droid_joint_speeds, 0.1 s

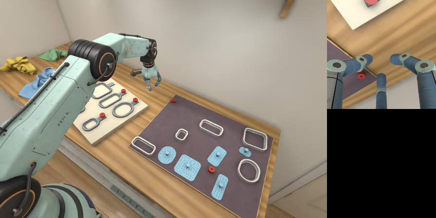R joints -9 61 48 -2 59 -11, 705 110 938, 13 0 -99, 92 37 13, 36, tips 0 -26 146, 22 13 146, -23 13 146. Torso joints 318. Base. Camera 78 -337 1551, 60 34 -72, 53 -85 4

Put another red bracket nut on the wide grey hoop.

[0.21, 0.05, -0.11, 0.06, -0.02, -1.81, 0.75, 0.000, 0.000, 0.000, 0.000, 0.000, 0.000, 0.000, 0.000, 0.000, 0.000, 0.000, 0.000, 0.00]
